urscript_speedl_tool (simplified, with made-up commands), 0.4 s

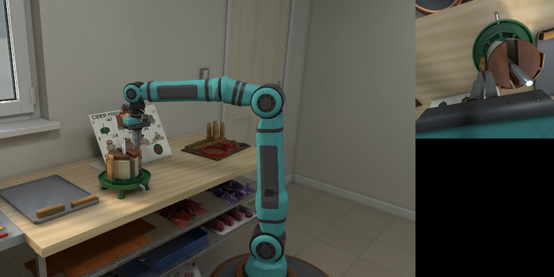R -289 476 1513, 0 100 1, -68 1 -73, 6. Base. Camera 671, 1 28 96, 100 -4 0

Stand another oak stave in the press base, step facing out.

speedl(in_tool([0.000, 0.004, 0.023, 0.00, 0.00, 0.00]), a=5)
rq_move(244)
set_base([0.000, 0.000, 0.000])
